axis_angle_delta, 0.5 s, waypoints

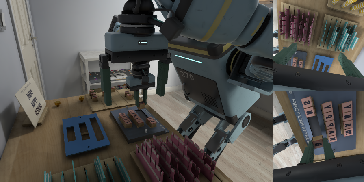R 417 6 69, -6 0 -100, 100 -7 -6, 23. L 596 294 255, 0 1 -100, 100 -5 0, 110. Base. Camera 752 587 398, -44 -82 -38, -89 46 3

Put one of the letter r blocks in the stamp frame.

right position: -0.4 4.9 -0.8; rotation: 0.75 -0.14 0.65 0.3; gripper: 1.2
left position: 0.0 0.0 0.1; rotation: -0.83 0.13 0.54 0.3
base: 0.0 0.1 0.0
